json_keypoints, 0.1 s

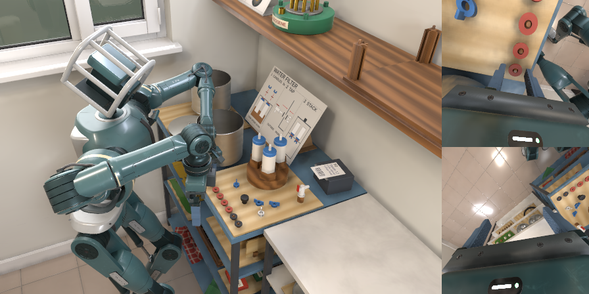R 347 -333 350, 0 0 -100, 0 100 0, 110. L 321 163 32, 0 0 -100, -88 -47 0, 41. Base. Camera 452 -1111 1108, -5 81 -59, 100 6 0
{"right": {"points": [346.7, -333.1, 470.2, 346.7, -398.2, 350.2, 346.8, -268.2, 350.2]}, "left": {"points": [320.9, 162.9, 151.9, 294.3, 149.0, 31.8, 347.6, 177.7, 31.9]}, "base": [0.0, 0.0, 0.000]}

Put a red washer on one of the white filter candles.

{"right": {"points": [346.6, -333.2, 470.2, 346.6, -398.2, 350.2, 346.7, -268.2, 350.2]}, "left": {"points": [320.9, 163.1, 149.8, 294.5, 149.2, 29.7, 347.8, 177.9, 29.9]}}
